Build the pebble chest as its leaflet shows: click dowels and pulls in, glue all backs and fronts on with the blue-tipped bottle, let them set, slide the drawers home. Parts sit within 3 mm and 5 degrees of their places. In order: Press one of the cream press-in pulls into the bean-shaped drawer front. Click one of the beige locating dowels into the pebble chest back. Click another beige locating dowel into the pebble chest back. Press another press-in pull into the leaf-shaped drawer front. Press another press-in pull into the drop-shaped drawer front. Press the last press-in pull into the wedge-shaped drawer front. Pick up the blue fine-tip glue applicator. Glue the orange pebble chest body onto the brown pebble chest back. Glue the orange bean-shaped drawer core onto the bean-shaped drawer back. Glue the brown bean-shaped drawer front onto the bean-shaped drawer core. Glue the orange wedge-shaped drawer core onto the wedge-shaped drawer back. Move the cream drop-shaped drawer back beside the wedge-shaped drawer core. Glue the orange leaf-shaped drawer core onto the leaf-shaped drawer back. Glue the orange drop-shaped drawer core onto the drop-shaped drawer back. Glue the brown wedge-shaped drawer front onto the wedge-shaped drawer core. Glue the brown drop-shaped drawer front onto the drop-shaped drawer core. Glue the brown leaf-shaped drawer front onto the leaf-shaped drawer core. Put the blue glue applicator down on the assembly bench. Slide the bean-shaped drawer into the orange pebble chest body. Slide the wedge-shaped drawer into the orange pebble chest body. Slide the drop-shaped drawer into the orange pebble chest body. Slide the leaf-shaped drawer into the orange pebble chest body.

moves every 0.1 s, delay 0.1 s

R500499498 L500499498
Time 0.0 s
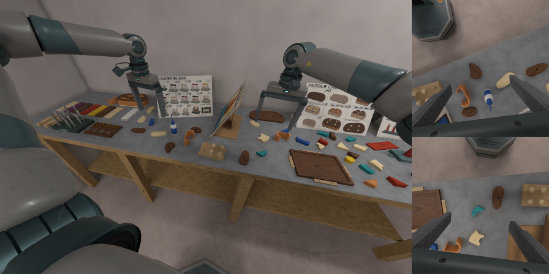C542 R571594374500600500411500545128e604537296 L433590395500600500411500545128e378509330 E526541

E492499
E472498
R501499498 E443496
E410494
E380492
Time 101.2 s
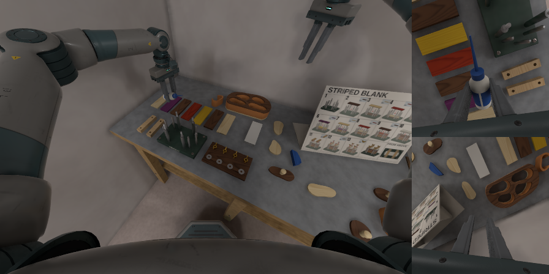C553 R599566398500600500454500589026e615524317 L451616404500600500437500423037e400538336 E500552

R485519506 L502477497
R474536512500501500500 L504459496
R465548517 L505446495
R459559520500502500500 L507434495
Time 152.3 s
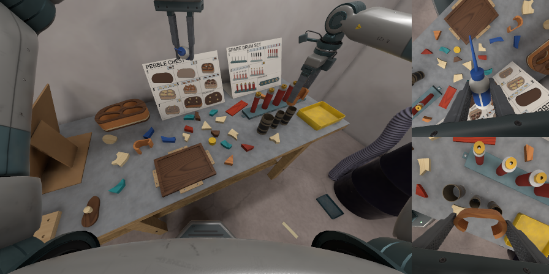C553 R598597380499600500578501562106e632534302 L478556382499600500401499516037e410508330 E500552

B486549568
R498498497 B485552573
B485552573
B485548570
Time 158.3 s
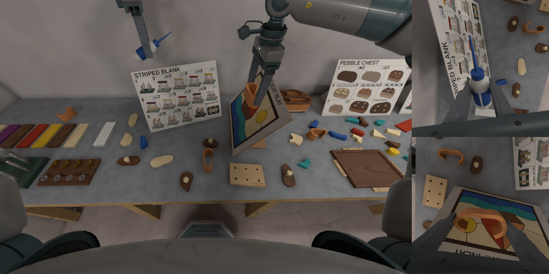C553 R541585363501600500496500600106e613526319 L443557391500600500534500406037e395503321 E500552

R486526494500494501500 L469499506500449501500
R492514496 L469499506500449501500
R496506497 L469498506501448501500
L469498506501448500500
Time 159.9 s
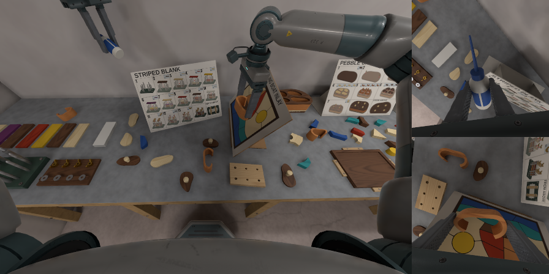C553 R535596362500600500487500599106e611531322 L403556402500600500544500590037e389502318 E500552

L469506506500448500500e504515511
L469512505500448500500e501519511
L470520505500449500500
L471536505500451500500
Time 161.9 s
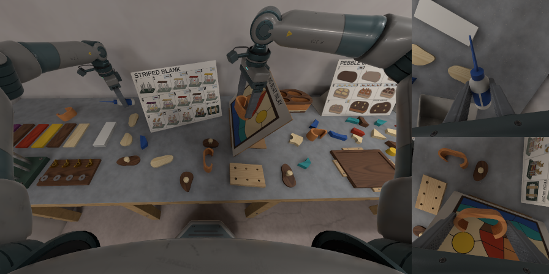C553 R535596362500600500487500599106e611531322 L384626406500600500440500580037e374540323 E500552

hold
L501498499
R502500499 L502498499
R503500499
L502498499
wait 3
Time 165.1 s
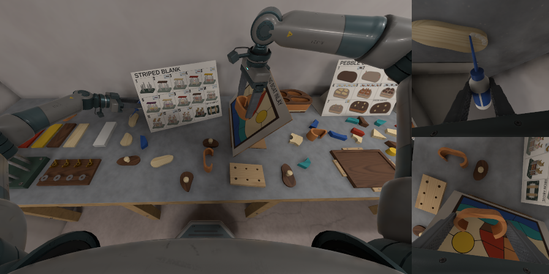C553 R536596362500600500487500599106e612532322 L406633415569550552440501580037e351575299 E500552

L504498481
L505498481
L504498481
L506498481
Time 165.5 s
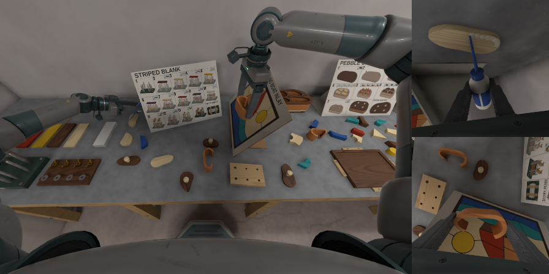C553 R536596362500600500487500599106e612532322 L407633410569550552440501580037e348574294 E500552

L506498481
L507498482
L508498484
L509498487
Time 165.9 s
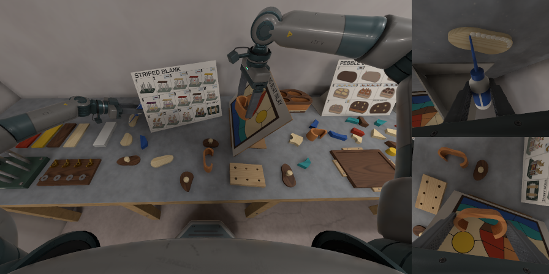C553 R536596362500600500487500599106e612532322 L408633404569550552440501580037e345573290 E500552

L508499490
hold
hold
hold
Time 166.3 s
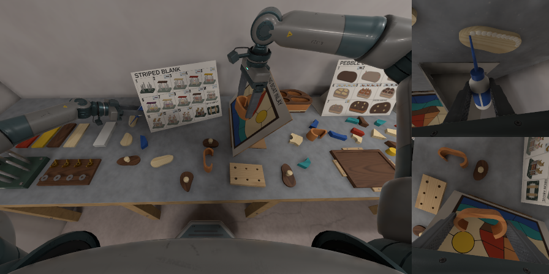C553 R536596362500600500487500599106e612532322 L410633401569550552440501580037e343572288 E500552

L501498499
hold
L501492499
L500480499
L495469499497506505500
L484464497492515514500
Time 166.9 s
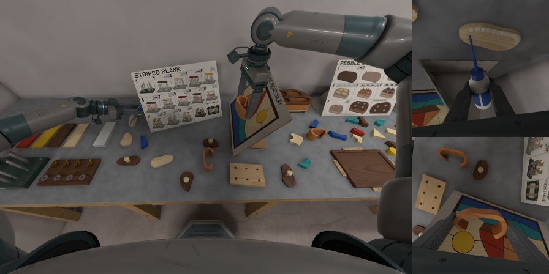C553 R536596362500600500487500599106e612532322 L410631401569550552440501580037e343571287 E500552

L472468497487524524500
L462478496484529532500
L455485495485531537500
L451488495487532539500e547459560
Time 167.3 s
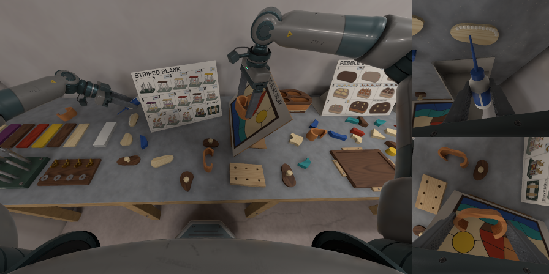C552 R536596362500600500487500599106e612532323 L402622401564571527461499592037e347561296 E500552

L450488496490533541500
L449487497494533541500
L452486499497531539500
L456487501500528535500
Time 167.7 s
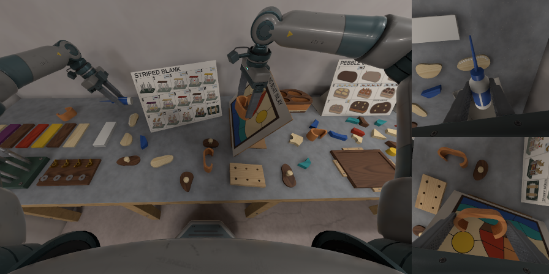C553 R536596362500600500487500599106e612531322 L384619400529596501501499600037e362546314 E500552

L465489502502523528500
L474492502502517521500
L484494501502511513500
L492496500501506507500
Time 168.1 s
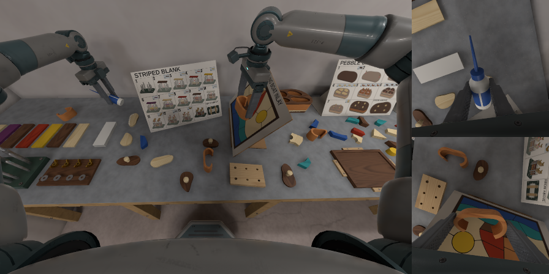C553 R536596362500600500487500599106e612531322 L375617401504600499521500598037e365542316 E500552

hold
hold
hold
hold
B500505500
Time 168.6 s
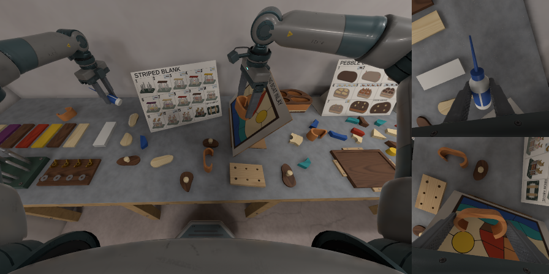C553 R536596362500600500487500599106e612531322 L373616401500600500525500597037e366541316 E500552

B500513501
B500524501
B499533501
B499542501
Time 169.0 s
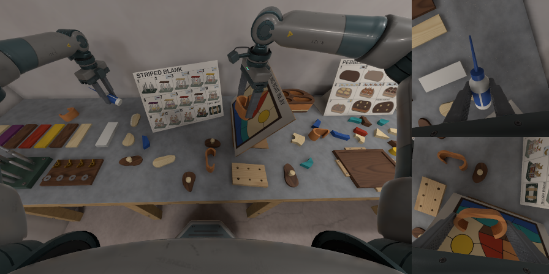C553 R535597362499600500487500599106e610532322 L373616401500600500525500597037e364541316 E500552

B499550501
B500557502
B499562502
B499567502
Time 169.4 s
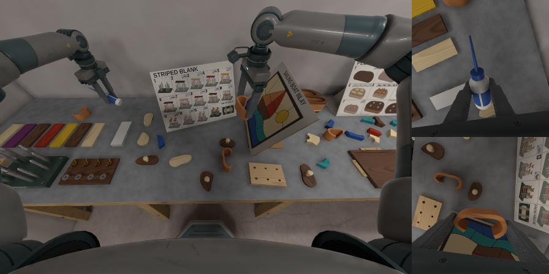C553 R536596362499600500487500599106e611531322 L373616401500600500525500597037e365541316 E500552

B499570501
B499572502
B499573502
B499572502
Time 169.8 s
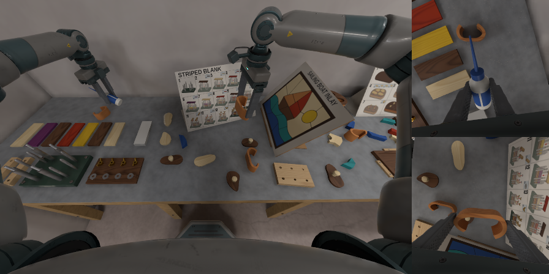C553 R536596362500600500487500599106e612531322 L373616401500600500525500597037e366541316 E500552

B499570502
B499566502
B499560502
B499554502
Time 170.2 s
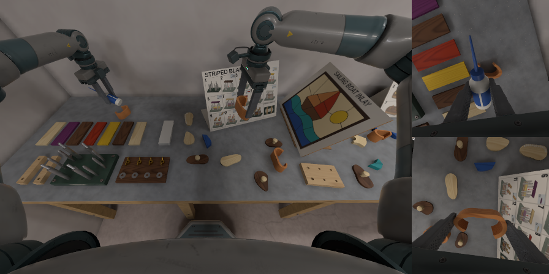C553 R536596362500600500487500599106e610531322 L374616401501600500525500597037e363541316 E500552

B500547502
B500539501
B500529501
B499520500
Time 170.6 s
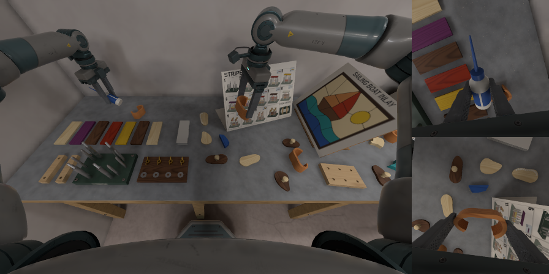C553 R536596362500600500487500599106e613532322 L374616401501600500525500597037e367541316 E500552

B500510500
hold
hold
hold
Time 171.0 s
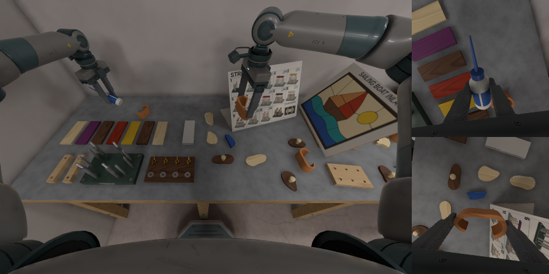C553 R537596362500600500487500599106e613532322 L374616401500600500525500597037e367541316 E500552

hold
hold
hold
hold
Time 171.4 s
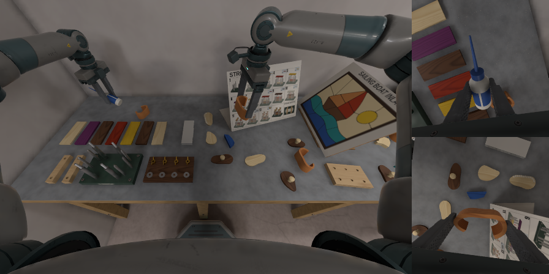C553 R536596362500600500487500599106e612531322 L373616401500600500525500597037e366541316 E500552

hold
R493499504
R483499510
R467499519500501500500
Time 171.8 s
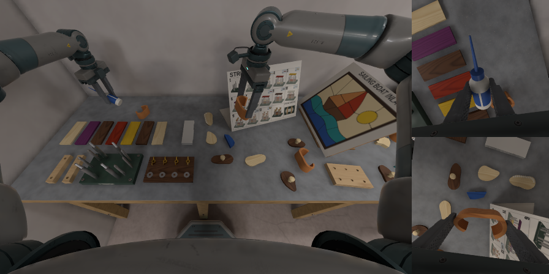C553 R535596362500600500487500599106e611531322 L373616401500600500525500597037e366541316 E500552

R455500526
R446506532
R443515533501501499500
R449533530
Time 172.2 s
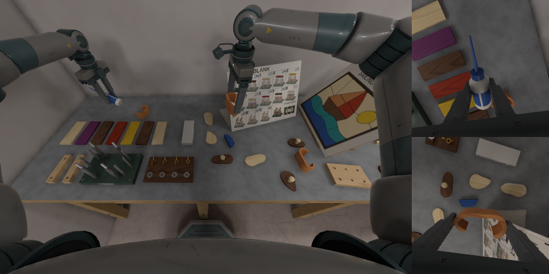C553 R523597370500600499488501599106e599532329 L373616401500600500525500597037e366541316 E500552

R459549524
R471560518e464533515
R479563513
R485557509501501501500
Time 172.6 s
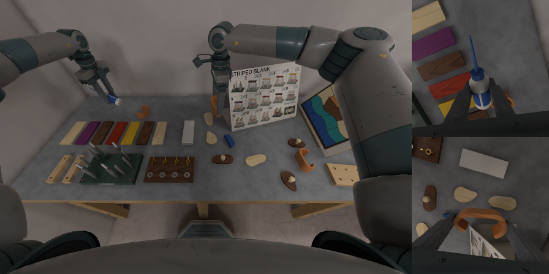C553 R508612379501600499489501599106e581541337 L373616401500600500525500597037e366541316 E500552

R488548506
R492536504
R495525502
hold
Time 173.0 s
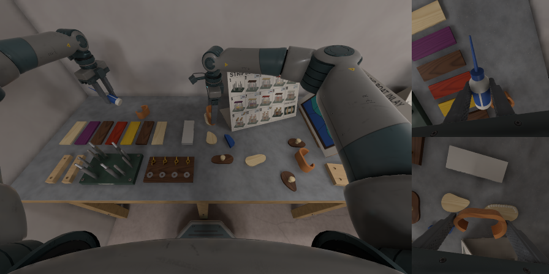C553 R504626381501600499490501599106e577548339 L373616401500600500525500597037e366540316 E500552

R500506500
hold
hold
hold
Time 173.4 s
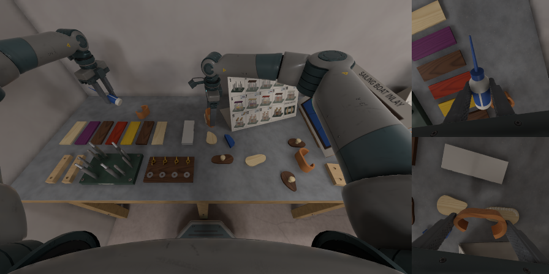C553 R503630382500600500490500599106e576550339 L373616401500600500525500597037e366541316 E500552

R500502508
R499505519
R497508532
R495511538
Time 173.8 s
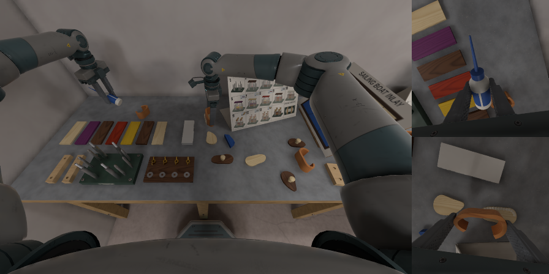C553 R503631386500600499490501599106e575551339 L373616401500600500525500597037e366541316 E500552

R496515534
R497518525
R500517513
R501516505
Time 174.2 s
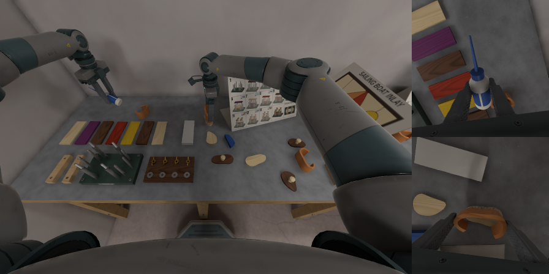C553 R502637396501600499490501599106e565556340 L373616401500600500525500597037e366541316 E500552

R501512501
R501509500
hold
hold
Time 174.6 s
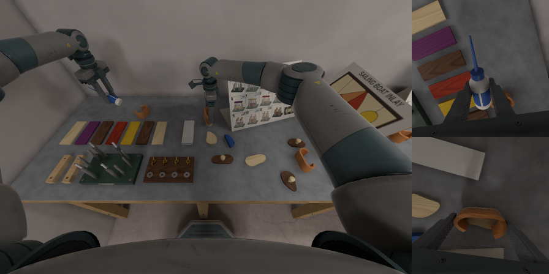C553 R502640397500600500490500599106e565558341 L373616401500600500525500597037e366540316 E500552

hold
R501500498500500500515 L514498499500507500500
L528498500500515500500
L549498501500527500500
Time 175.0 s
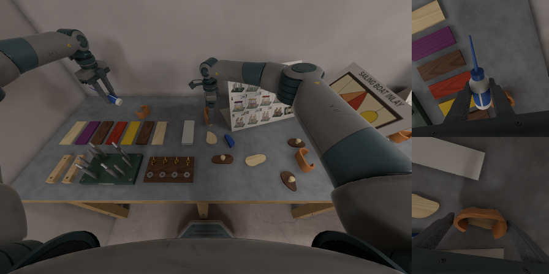C553 R502640397500600500490500599121e565558341 L375616401500600500528500596037e366541316 E500552

R501497499 L566497501500537500500
R501486499 L578497501500544500500
R501472499 L585497501500548500500
R501451499 L588498501500549499500
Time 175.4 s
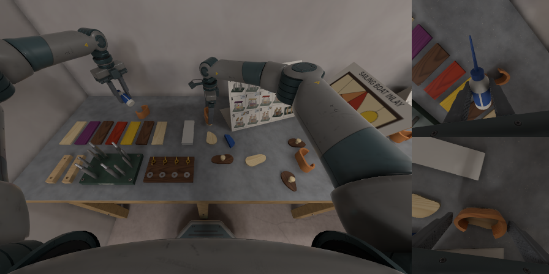C553 R502639397500600500490500599121e565558341 L395616402500600499562501578037e370540319 E500552

R503436497500501500500 L589498501500550499500e540498527
R512428487500505500500 L589498501500550499500
R523430473500510500500 L589497501500550499500
R538445457500517500500 L590497501500550500500
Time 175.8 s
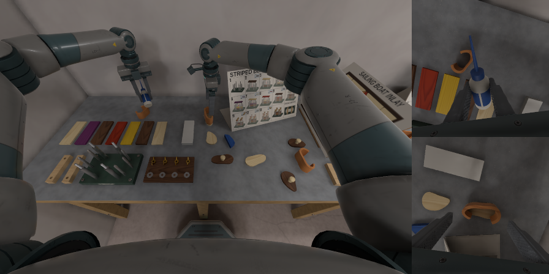C553 R503620395501600500492500600121e567548340 L422616402500600499594500534037e381539326 E500552

R549462444500522500460 L590497502500550500500
R557479436499526500460e575481477 L590497502501550500500
R560490432499528500460 L589497502501550499500
R561496430499529500460 L587498501500549499500
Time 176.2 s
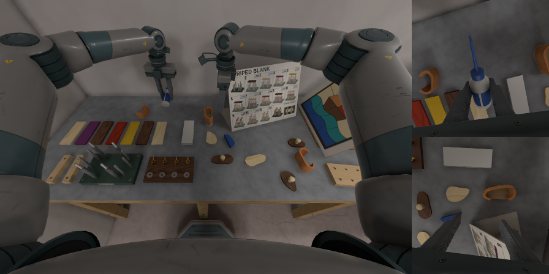C553 R519608377501600501519499598076e593536333 L453615403499600499596501473037e401539336 E500552

R560499430499529500460 L584498501500547499500
R560500429498529500500 L574498501500542500500
R561500430498529500500 L563498501501536500500
R560500429498529500500e566500452 L547499500501527500500
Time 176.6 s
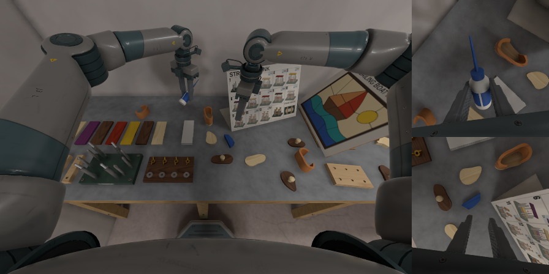C553 R535607358500600501545499589036e610535324 L476615404499600499576500435037e416541340 E500552

R560500429499528500500e564501447 L533499499501520499500
R559500429499528500500e561502442 L519499499500512499500
R559500430499528500500e559507437
R560500431498529500500e556509431
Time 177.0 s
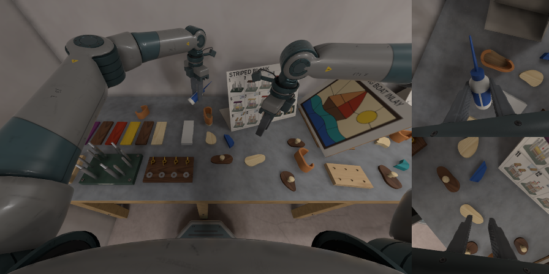C553 R554607336500600501570499571036e630535307 L486615404500600500559500420037e427542342 E500552

R563500434498530500500 L500498499
R568500442498530500500 L499498499501500500500
R574500452499531500500
R580500464499531499500
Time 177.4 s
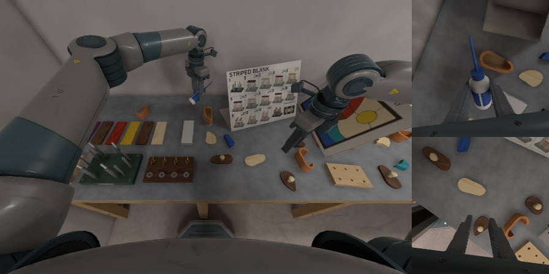C553 R574608317500600501589500546036e649539283 L487615404500600500559500419037e428542342 E500552

R585500475499531499500
R587500484499530499500
R589500491499529499500
R590500494499529499500
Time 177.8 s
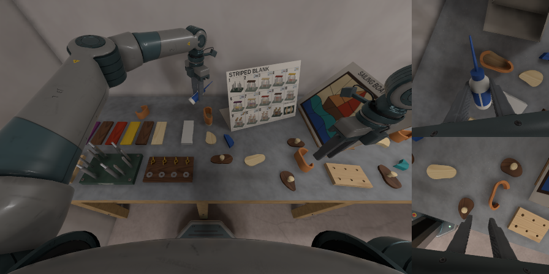C552 R600608309499600500599501514036e660548252 L487615404500600500559500419037e428542342 E500552

R591500496499529499500
R592500496499529499500e500517454
R592499497500529499500e499514463
R591499497500529498500e499512472
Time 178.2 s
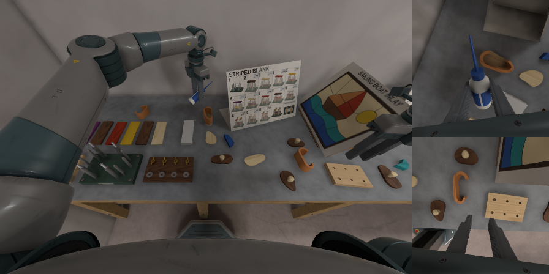C552 R632607308499600500598501479036e661556229 L487615405500600500559500419037e428542342 E500552

R591499497500528498500e499508480
R591500497500528498500e499505490
R591500497500529499500e499504497
R591501497500529499500
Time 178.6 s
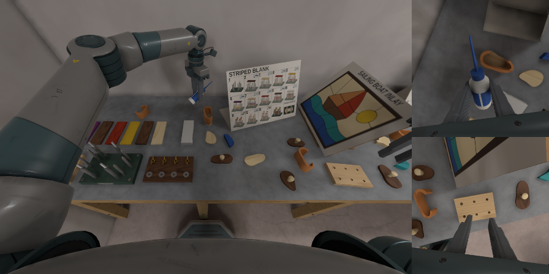C552 R657607307499600500589501454036e661558224 L487615405500600500559500419037e428542342 E500552

R590505496500529498500
R582519496500526498500
R571533497500522498500
R548545497500515498500
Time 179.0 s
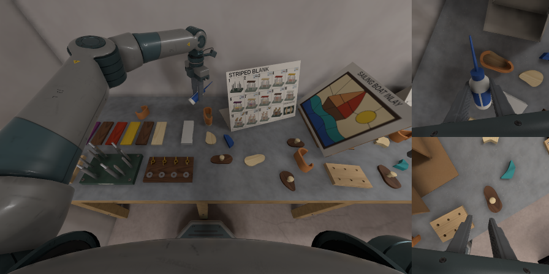C552 R684611307498600500571501430036e661558225 L486616405500600500559500419037e427543342 E500552

R527550498
R511544498
R504533498
R501518498
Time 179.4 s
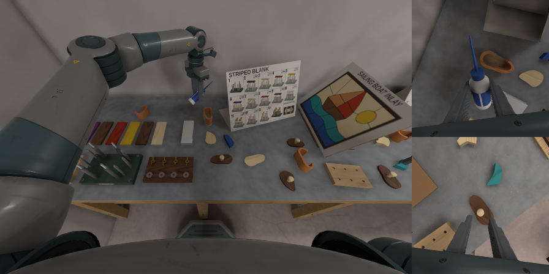C552 R693626306499600500564500423036e661557227 L486616405500600500559500419037e427543342 E500552

R500508498
hold
hold
hold
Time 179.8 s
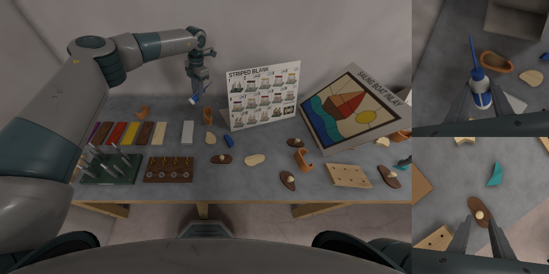C552 R694629306500600500564500423036e661558227 L486615405500600500559500419037e427543342 E500552

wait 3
R497498499 L497499499
hold
hold
R498498499
L499499498
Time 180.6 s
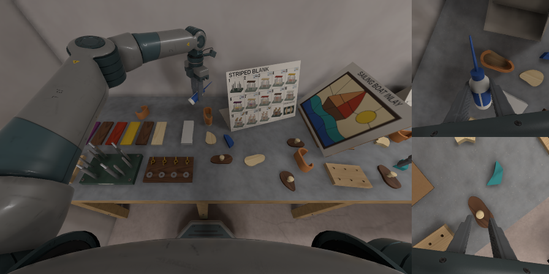C552 R693629306500600500564500423036e661558227 L486616405500600500559500419037e427543342 E500552

hold
hold
R499509499
R499520499
R499530499e500503508
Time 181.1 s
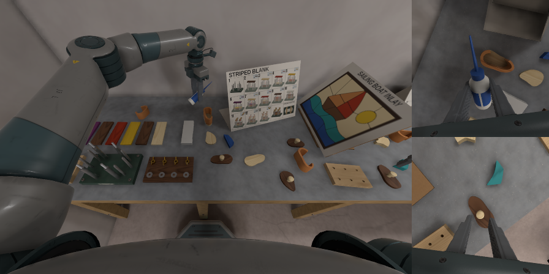C552 R693631306500600500564500423036e661558227 L486616405500600500559500419037e427543342 E500552

R499533500
R499530500
R499523499
R499514498
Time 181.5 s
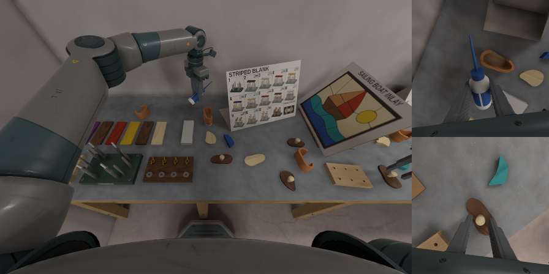C552 R693641306500600500564500423036e661558228 L486615405500600500559500419037e427542342 E500552

hold
hold
R499499499
hold
R499498499500500500464
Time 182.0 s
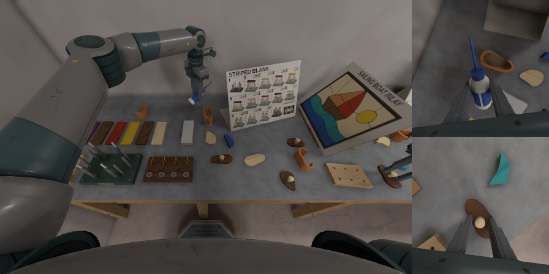C552 R693643306500600500564500423036e661558229 L486615405500600500559500419037e427542342 E500552

hold
hold
hold
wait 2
R499487499 L499499499500507500500
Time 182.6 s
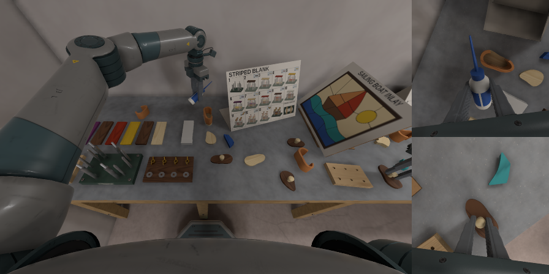C552 R693643306500600500564500423020e661558229 L486615405500600500559500419037e427542342 E500552

R499473500 L499499499500516500500
R498453500 L499499499500527500500
R497438499 L498498498500536500500
R491427498500497500500 L498498498500543500500
